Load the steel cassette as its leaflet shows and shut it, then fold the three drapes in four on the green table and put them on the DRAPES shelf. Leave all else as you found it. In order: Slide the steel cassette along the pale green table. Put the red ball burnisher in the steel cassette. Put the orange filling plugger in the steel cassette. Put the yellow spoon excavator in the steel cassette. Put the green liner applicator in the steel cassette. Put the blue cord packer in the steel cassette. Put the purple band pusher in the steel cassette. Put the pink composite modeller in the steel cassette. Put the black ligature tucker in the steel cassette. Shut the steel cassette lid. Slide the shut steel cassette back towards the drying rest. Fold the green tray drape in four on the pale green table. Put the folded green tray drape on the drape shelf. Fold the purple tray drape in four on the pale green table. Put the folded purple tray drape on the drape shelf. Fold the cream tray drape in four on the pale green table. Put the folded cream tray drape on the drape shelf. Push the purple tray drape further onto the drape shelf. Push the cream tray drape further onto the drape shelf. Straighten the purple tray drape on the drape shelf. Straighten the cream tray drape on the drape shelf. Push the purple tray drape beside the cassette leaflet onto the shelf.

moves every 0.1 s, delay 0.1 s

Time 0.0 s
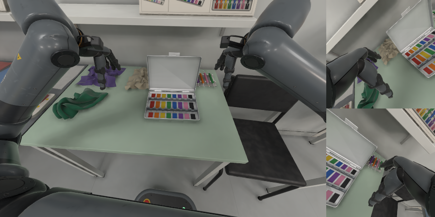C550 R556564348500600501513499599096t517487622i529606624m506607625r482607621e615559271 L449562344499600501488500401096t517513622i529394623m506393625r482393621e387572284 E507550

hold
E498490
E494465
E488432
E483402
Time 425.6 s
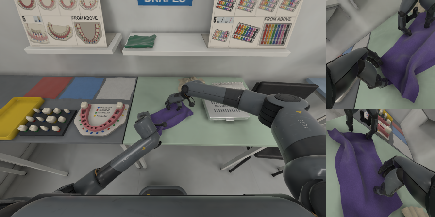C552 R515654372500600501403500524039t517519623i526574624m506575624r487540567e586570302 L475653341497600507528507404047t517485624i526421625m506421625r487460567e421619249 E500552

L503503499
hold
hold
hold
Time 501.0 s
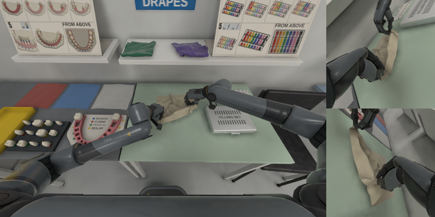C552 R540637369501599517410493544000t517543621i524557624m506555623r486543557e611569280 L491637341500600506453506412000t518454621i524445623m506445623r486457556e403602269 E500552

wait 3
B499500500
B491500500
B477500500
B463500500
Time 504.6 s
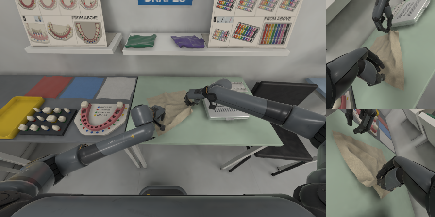C552 R540637369501599517410493544000t517543621i524557624m506555623r486543557e611569280 L492640339500600504458503409016t515469623i525436625m506437625r487459566e405604269 E500552

L506511497498496500500t501509501i501492500m500492500
L505512497498497500500t501504500i500497500m500497500
L503512498498497500500t500507500i501493500m500492500
L502513498t500503500i500498500m500497500
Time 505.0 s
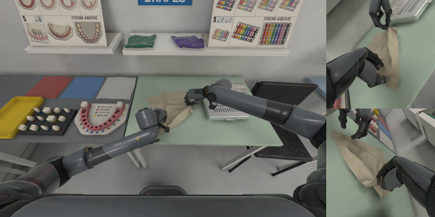C552 R540637369501599517410493544000t517543621i524557624m506555623r486543557e611569280 L495646338500600501463500407031t516477623i526429625m506430625r487459567e409607268 E500552

L501513499t500507500i501493499m500492499
L500512500
L500510500
L500509500i500499500m500499500
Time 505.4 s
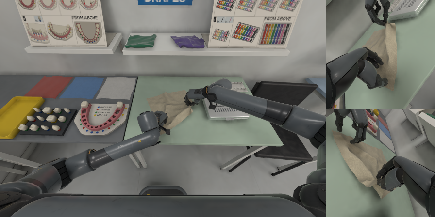C552 R540637369501599517410493544000t517543621i524557624m506555623r486543557e611569280 L495651338500600500464500407044t516483623i526423624m506422624r487459567e410608267 E500552

L500506500
L500503499
hold
L500500500
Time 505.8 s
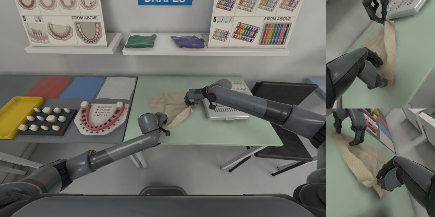C552 R540637369501599517410493544000t517543621i524557624m506555623r486543557e611569280 L495653338500600500464500407046t516484623i526422624m506422625r487459567e411609266 E500552

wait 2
L500502500
L500505500
L500506500
L500506500
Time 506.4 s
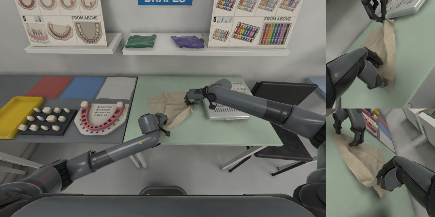C552 R540637369501599517410493544000t517543621i524557624m506555623r486543557e611569280 L495655338500600500464500407046t516484623i526422624m506422625r487459567e411609266 E500552

L500505500
L500505499
L500506499t501500500
hold
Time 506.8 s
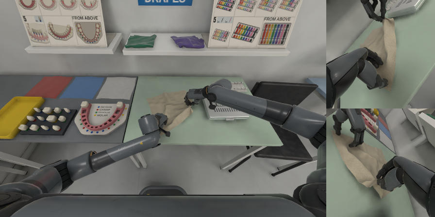C552 R540637369501598517410493544000t517543621i524557624m506555623r486543557e611569281 L495656338500600500464500407046t516485623i526422624m506423624r487459567e411609266 E500552

hold
L499505499t502499501m500499501
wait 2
L500505500500499500500t501497500i500501500m500501500
L500505501501499499500t501490499i500505500m500505499r500500498
L500505501t502483497i499508499m500508498r500500497
L500505502t502480497i499509499m500509498
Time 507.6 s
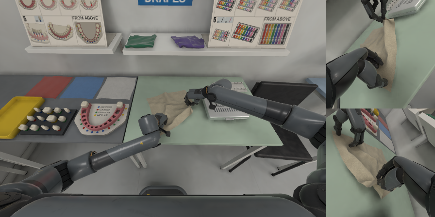C552 R540637369501598517410493544000t517543621i524557624m506555623r486543557e611569281 L495655338500600501465501406041t516482623i526425624m506425624r487459566e411610266 E500552

L500504503501500500500t502483497i499508499m500508499r500500497
L500504503t501489498i499507499m500506499r500500497
L500504502501500500500t501492498i499507499m500506499
L500504501501500500500t500494499i500506499m500505499r500500497
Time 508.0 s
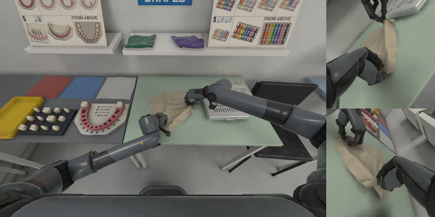C552 R540637369501599517410493544000t517543621i524557624m506555623r486543557e611569280 L496656339501600502465502406012t518463620i525434623m506435622r487459562e411610266 E500552

Lt500497500m500504500
Lt499502502i500501501r500500497
Lt499505502m500500501r500499497
Lt499505502m500500501
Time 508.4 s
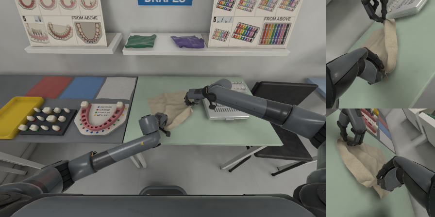C552 R540637369501599517410493544000t517543621i524557624m506555623r486543557e611569280 L496656340501600503465504407005t518460621i525439623m506439622r487459559e412610266 E500552

Lt499505502r500499499
Lt499505502i500499501m500499501r500500501
Lt499506502r500500503
Lr500501504
Lm500500501
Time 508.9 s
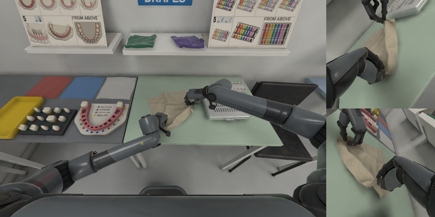C552 R540637369501599517410493544000t517543621i524557624m506555623r486543557e611569281 L496656340501600503465504407007t518462622i525439624m506438623r487459559e412610266 E500552

Lr500501503
L499504499500500500500t499507502i500498501m500499501r500500502
L499505499501500499500r500500503
L498505498t499513502i501492501m500493501r500500504
L498505497t499507501i500497500m500498500
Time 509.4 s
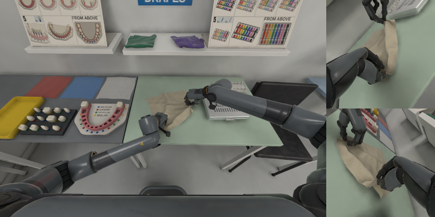C552 R540637369501599517410493544000t517543621i524557624m506555623r486543557e611569281 L496656340502600504464505407008t517463622i525438624m506438624r487459563e411610265 E500552

L498505497t499514502i501493500m500493500
L498505497499499501500i500499500m500497500
L498505496498499501500t499519502i500495500m500491500
L498505496498500501500t499517502i500499500m500499500
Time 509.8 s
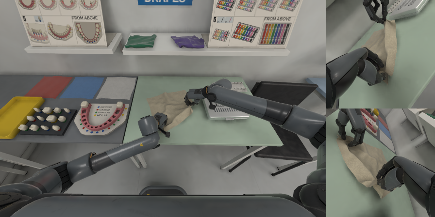C552 R540637369501599517410493544000t517543621i524557624m506555623r486543557e611569280 L496656339502600504465505406019t517467622i525432625m506432624r487460566e411610264 E500552

L497505497498500501500t500522501i500495500m500495500
L497506497498500501500t500518501i500499500m500501500
L498506497t500521500i501494500m500494500
L498505497499500501500t499519500i501494500m500494500
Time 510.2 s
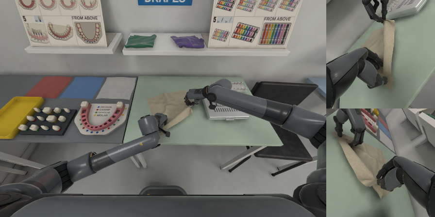C552 R540637369501599517410493544000t517543621i524557624m506555623r486543557e611569281 L496656339501600502465502406037t517481623i526428625m506428624r487460566e411610265 E500552

L498505497499500501500
L499505498499500500500t500513499
L499505499499500500500t500493501i500504500m500504500r500500499
Lt501481500i499508499m500507499r500500497
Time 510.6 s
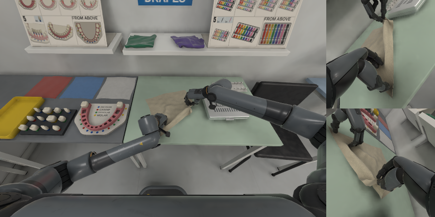C552 R540637369501599517410493544000t517543621i524557624m506555623r486543557e611569281 L495656338501600501465501406057t516497623i526424625m506423624r487459566e411610265 E500552

L499504499499500501500t501473499i499510499m500509499
Lm500506498r500500497
Lt502483498i499507499m500506499r500500497
Lt501492499m500505500
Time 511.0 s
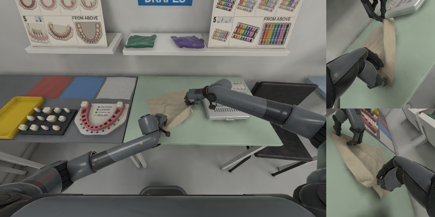C552 R540637369501598517410493544000t517543621i524557624m506555623r486543557e611569281 L495656338500600500465500406030t517479623i525433624m506432623r487459563e411610266 E500552

Lt500499500i500504500r500500497
Lm500503501r500500497
Lt500503501i500502501
L499504499m500501501r500499499
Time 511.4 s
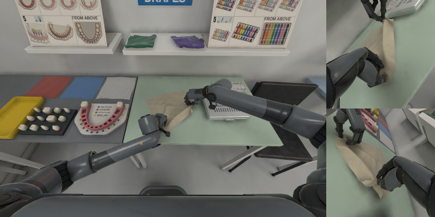C552 R540637369501599517410493544000t517543621i524557624m506555623r486543557e611569281 L495656338500600500465500406019t517472622i525436623m506436623r487459560e411610265 E500552

Lt500503501r500499501
Li500502500m500501501r500500502
Lr500500503
hold
Lr500500503
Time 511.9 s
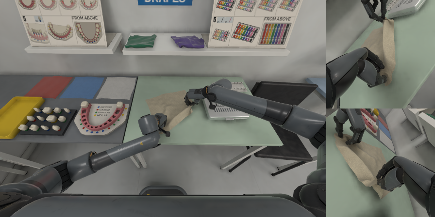C552 R540637369501599517410493544000t517543621i524557624m506555623r486543557e611569281 L495656338500600501465501406020t517475623i525438624m506439624r487459561e411610265 E500552

Li500501500
Li500499501m500499501r500501502
L499505498500500500500t500500501i500497501m500496501r500501502
Li501495500m500494501r500501503
L499505498500500500500t500497501i500497500m500496501
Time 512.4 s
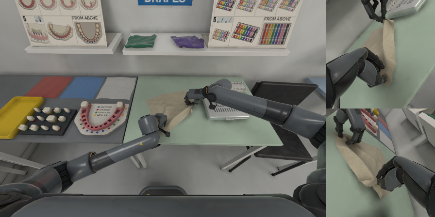C552 R540637369501598517410493544000t517543621i524557624m506555623r486543557e611569281 L495655338501600501465502406020t517474623i525438625m506437624r487460564e411610265 E500552

L498505498t500497501i500498500r500500502
L498505497501500500500t500498500i500502500m500501500
L498505497t500497499
L498505497501500499500t500491497i500506498m500506498r500500498
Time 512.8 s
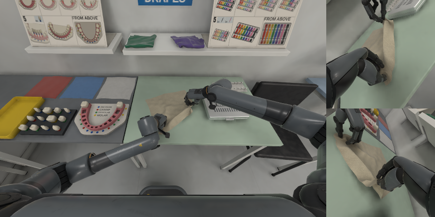C552 R540637369501598517410493544000t517543621i524557624m506555623r486543557e611569281 L495655337501600502464503407019t517471624i525435625m506435625r487460567e410610264 E500552

Lt501485496i499508498m500508497r500500497
Lt502483495i499508497m500509496
Lm500506498r500500497
Lt501494498i500503499r500500497
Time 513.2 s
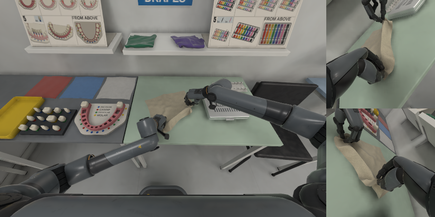C552 R540637369501599517410493544000t517543621i524557624m506555623r486543557e611569280 L495656337502600503464504407000t518458620i524443622m506442622r487460564e410610263 E500552

L499502499t500498499i500502500m500501500r500500497
Lt500499500m500501500r500500497
Lr500500497
Lt501494498i500504499m500504499
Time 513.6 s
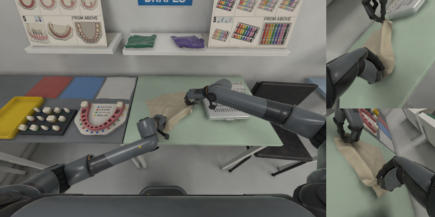C552 R540637369501599517410493544000t517543621i524557624m506555623r486543557e611569280 L495656337502600503464504407000t518458620i524443623m506443622r487460560e410610263 E500552

L499504499t501492498i500505499r500499498
Lm500504499
Lm500504499r500499499
L499505500t501491497i499506499m500505499r500499499
Li499507498r500499499
L499505499t501490496m500505498r500499499
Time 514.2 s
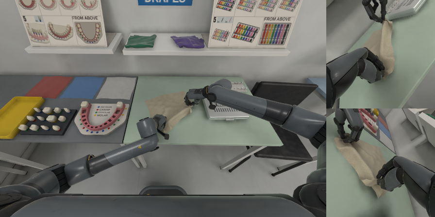C552 R540637369501598517410493544000t517543621i524557624m506555623r486543557e611569281 L495656337502600504464504407000t518458621i524444624m506445623r487458557e410610263 E500552

L499505499m500505498r500499499
Lt501489496
hold
L499504499i499507498
Lm500505498
hold
Lm500505498
Lt501488496
Li499508497m500505498
L500500500500500500500
L499501500t501488495m500506497
hold
L499499499499499501500i499509497m500504498
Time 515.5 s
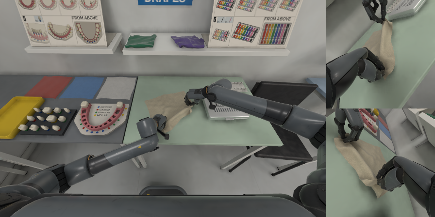C552 R540637369501599517410493544000t517543621i524557624m506555623r486543557e611569280 L495656337502600504464504407000t517457622i524444624m506447622r486457556e410610262 E500552

L499497499
L500495500500500500500m500503499
L500493500t502492497
L500492500
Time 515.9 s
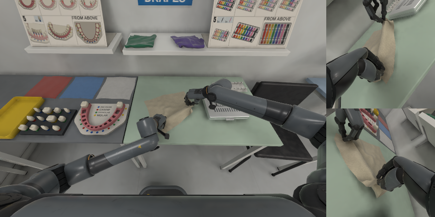C552 R540637369501599517410493544000t517543621i524557624m506555623r486543557e611569280 L495655336501600503465504406000t517454620i524445624m506449621r486457556e410610263 E500552

L500493500
L500493500m500503499
L500494500t500505504i500503501m500500503r500502510
hold
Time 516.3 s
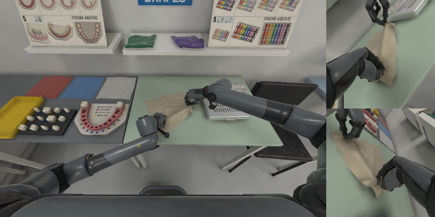C552 R540637369501599517410493544000t517543621i524557624m506555623r486543557e611569280 L495651336502600503465504406000t517454620i524445624m506449622r486457556e409610263 E500552

Lt500502502i499505500m500502502
Lt500497500i499507498m500504500r500500503
Lt500498499i500504498m500500499
Lt500499500i500502499m500499500
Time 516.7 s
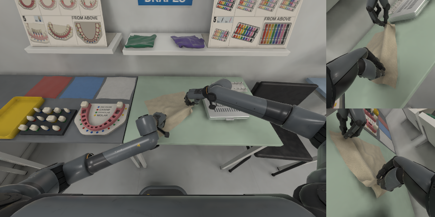C552 R540637369501599517410493544000t517543621i524557624m506555623r486543557e611569280 L495651336502600503465504407000t517458624i524447626m506450625r487459566e409609263 E500552

Lt500500499m500498500
Lt500498500i500503499m500500499
Lr500500499
Lt500497499
Lt500499499m500501500
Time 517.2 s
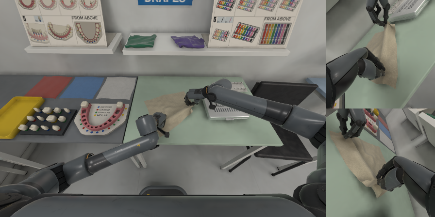C552 R540637369501599517410493544000t517543621i524557624m506555623r486543557e611569280 L495651336502600503465504407000t517457624i524446625m506449624r487459566e409609263 E500552

Lt500499499m500501500
Lt500498499i500504499
Lt500497499r500500499
Lr500500498
hold
Lt500498499
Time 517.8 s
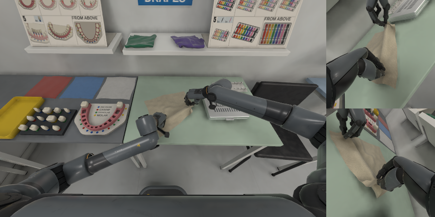C552 R540637369501599517410493544000t517543621i524557624m506555623r486543557e611569280 L495651336502600503465504407000t517457623i524447626m506449624r487459564e409609263 E500552

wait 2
Lt500497499m500501499
Lr500500499
Lr500500498
Lm500501500
L500499500500498500500t500499499i500501499m500499500r500499500
L500498500500496500500t500501500i500500499r500500503
L500497500500493500500t500508500i501493499m500492500r500500504
L500496500500491500500t500505501i500496500m500496501r500501504
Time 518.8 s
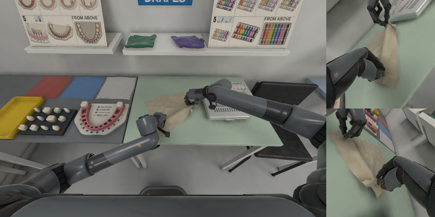C552 R540637369501599517410493544000t517543621i524557624m506555623r486543557e611569280 L495650336502600503467504406000t517458623i524446625m506449624r487459563e410610263 E500552

L500496500499488500500t500508500i501493500m500492501
L499497500499485500500t500503500i500498500m500497500
L498498500499484500500t500507500i501494500m500492500
L498499500499485500500t500502500i500499500m500498500
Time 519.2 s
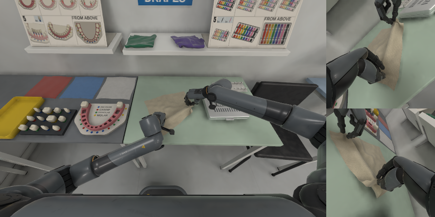C552 R540637369501599517410493544000t517543621i524557624m506555623r486543557e611569280 L495649336501600503485503401008t517465623i525440625m506441625r487460567e415613262 E500552

L498499500499485501500t500506500i501494500m500493500
L498500499499484501500t500502500i500499500m500499500
L498500499500484500500t500507500i501493500m500493500
L498500499500485500500t500502500i500499500m500498500e514504501
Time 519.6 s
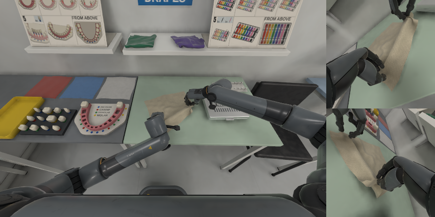C552 R540637369501599517410493544000t517543621i524557624m506555623r486543557e611569280 L494648336501600502508501400018t517470623i525436625m506436624r487460567e422616260 E500552

L499500500499485501500t500507500i501494500m500493500
L498500500499484501500t500510500i501490500m500490500
L498500500499484500500
L498500500499485500500
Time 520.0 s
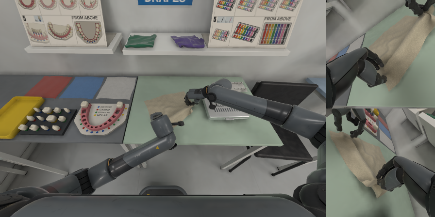C552 R540637369501599517410493544000t517543621i524557624m506555623r486543557e611569280 L493648336500600501532501405032t517477623i526429625m506429624r487460567e428618260 E500552

L499503500500488500500
L499507500500491500500
L499509499499495500500
L500508500500498500500
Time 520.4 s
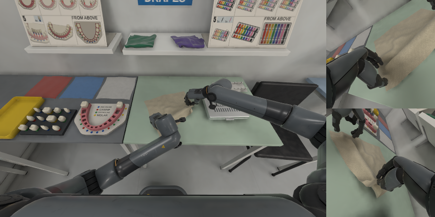C552 R540637369501599517410493544000t517543621i524557624m506555623r486543557e611569280 L492650336500600500549500413044t516483623i526423625m506423625r487460567e434619260 E500552

L500507500
L500505500
L500503500
hold
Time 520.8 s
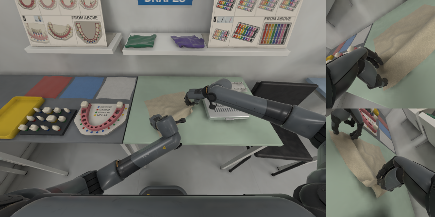C552 R540637369501599517410493544000t517543621i524557624m506555623r486543557e611569280 L492653336500600500551500414044t516483623i526423625m506423625r487460567e435619259 E500552

hold
hold
L499503500
L500506500
L500507500
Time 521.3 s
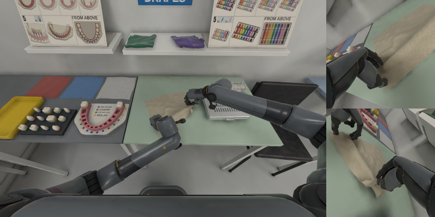C552 R540637369501599517410493544000t517543621i524557624m506555623r486543557e611569280 L492654336500600500551500414044t516483623i526423625m506423625r487460567e434619259 E500552

L500505500
L500504499
L500505499
hold
